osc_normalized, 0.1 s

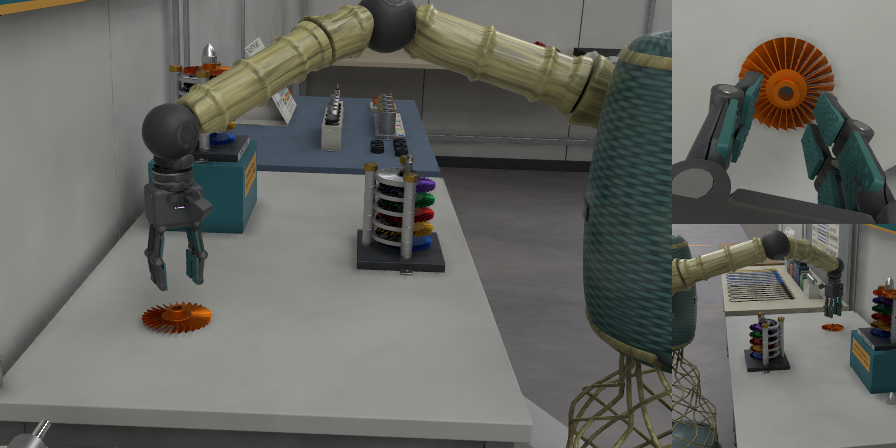R 841 169 83, -1 -2 -100, 77 64 -2, 47. Base. Camera 365 1388 579, 17 -94 -30, -98 -19 3

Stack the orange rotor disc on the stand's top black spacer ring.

[0.000, 0.008, -0.052, 0.000, 0.000, 0.000, 0.16, 0.000, 0.000, 0.000]
